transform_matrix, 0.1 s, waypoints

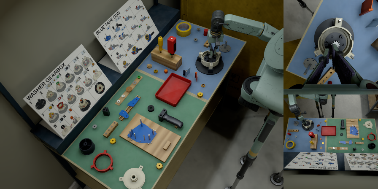R 560 -240 97, -1 2 -100, 81 58 0, 7. Base. Camera 131 943 1343, 40 -44 -80, -82 -56 -10
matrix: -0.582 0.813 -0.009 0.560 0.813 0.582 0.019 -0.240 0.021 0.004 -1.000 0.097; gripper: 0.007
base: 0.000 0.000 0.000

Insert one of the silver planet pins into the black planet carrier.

matrix: -0.582 0.813 -0.009 0.560 0.813 0.582 0.019 -0.240 0.021 0.004 -1.000 0.095; gripper: 0.000
